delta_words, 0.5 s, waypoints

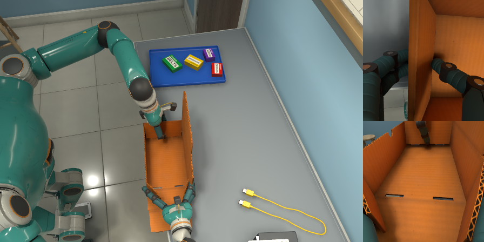R -23 966 401, -21 26 94, 98 -1 22, 126, tips 0 -84 141, 12 70 148, -12 67 145. L -54 963 601, 25 97 -4, 11 -6 -99, 26, tips 0 19 144, 12 -24 147, -12 -24 147. Base. Camera 991, 1 83 56, 100 -1 0

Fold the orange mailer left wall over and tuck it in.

R left 2 up 1 away 3 ccw 1 close 5t500514506i500497501m500482503 L left 1 away 8 tipnear 3 cw 1 close 26t500473487i500531488m500529489 B500500500
